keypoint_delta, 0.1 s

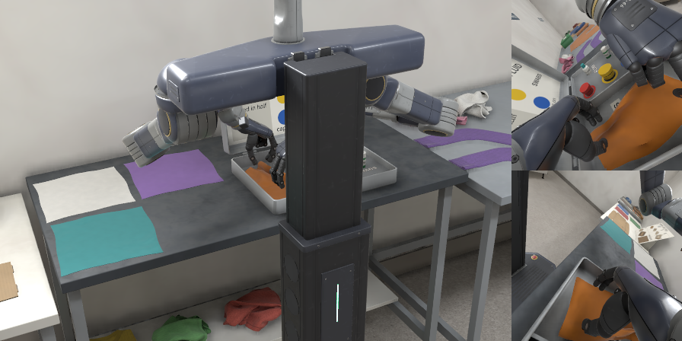R 74 863 1651, 1 100 0, -91 1 -42, 62, tips 15 8 124, 24 85 126, 6 85 126, -10 41 66, -21 39 59. L -12 864 1789, 2 100 1, -90 2 -43, 30, tips 15 -25 124, 24 -70 125, 6 -70 125, -10 -40 66, -21 -39 60. Base. Camera 924, -2 45 89, 100 3 0

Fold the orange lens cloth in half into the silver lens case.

R500500500496500498504500502t500500500i500500500m500500500r500500500l499500499 L486504499513501505505498501t500497500i500504500m500504500r500500500l500501500 B500500500
